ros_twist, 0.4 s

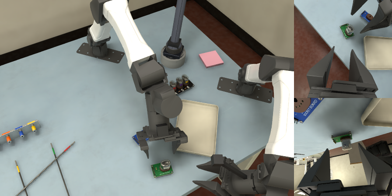R 439 89 54, 55 33 -77, -51 86 0, 75. L 481 211 87, 0 -72 -69, -100 0 0, 43. Camera 794 179 787, -57 -21 -79, -34 94 0

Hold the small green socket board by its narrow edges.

right_twist: {linear: {x: 0.009, y: 0.014, z: -0.005}, angular: {x: 0.02, y: -0.03, z: 0.06}}
right_gripper: {position: 0.075}
left_twist: {linear: {x: 0.000, y: -0.001, z: 0.001}, angular: {x: 0.00, y: 0.00, z: 0.00}}
left_gripper: {position: 0.043}
